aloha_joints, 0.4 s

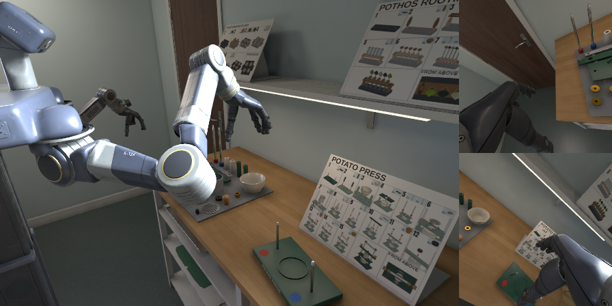R joints 52 92 -52 92 70 -98 33, 530 -263 421, 0 0 -100, 100 0 0, 96, tips 15 -12 123, 21 106 124, 4 106 125, -13 107 122, -28 104 102. L joints 90 65 -56 90 54 -84 10, 425 570 264, 0 0 -100, -89 -46 0, 96, tips 15 11 123, 23 -106 124, 6 -105 125, -10 -40 66, -22 -39 60. Torso joints 708. Base. Camera 66 -909 675, 50 79 -37, 83 -55 -6
[1.565, 1.135, -0.977, 1.569, 0.935, -1.463, 0.179, 1.00, 0.015, 0.011, 0.123, 0.023, -0.106, 0.124, 0.006, -0.105, 0.125, -0.010, -0.040, 0.066, -0.022, -0.039, 0.060, 0.902, 1.599, -0.900, 1.614, 1.216, -1.719, 0.569, 1.00, 0.015, -0.012, 0.123, 0.021, 0.106, 0.124, 0.004, 0.106, 0.125, -0.013, 0.107, 0.122, -0.028, 0.104, 0.102, 0.708, 0.000, 0.000, 0.000]

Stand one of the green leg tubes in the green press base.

[1.566, 1.135, -0.976, 1.574, 0.934, -1.465, 0.180, 1.00, 0.015, 0.012, 0.123, 0.023, -0.106, 0.124, 0.006, -0.105, 0.125, -0.010, -0.040, 0.066, -0.021, -0.039, 0.060, 0.905, 1.598, -0.898, 1.616, 1.217, -1.720, 0.569, 1.00, 0.015, -0.012, 0.123, 0.021, 0.106, 0.124, 0.004, 0.106, 0.125, -0.013, 0.107, 0.122, -0.028, 0.104, 0.102, 0.708, 0.032, -0.010, -0.228]
